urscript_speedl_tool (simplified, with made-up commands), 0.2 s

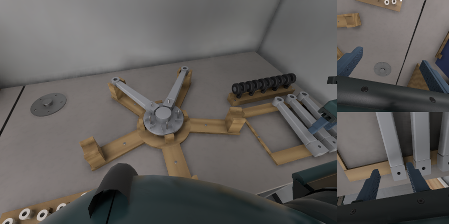R 504 428 302, 0 100 0, 97 0 25, 51. L -467 103 167, 0 100 0, -97 0 -26, 110. Base. Head -15 49. Camera 527, 0 76 66, 100 0 0

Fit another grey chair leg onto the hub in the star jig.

right: speedl(in_tool([-0.015, 0.017, 0.103, 0.03, -0.01, 0.00]), a=5)
right: rq_move(136)
left: speedl(in_tool([0.000, 0.000, 0.000, 0.00, 0.00, 0.00]), a=5)
left: rq_move(0)
set_base([0.000, 0.000, 0.00])
set_head([0.00, 0.00])
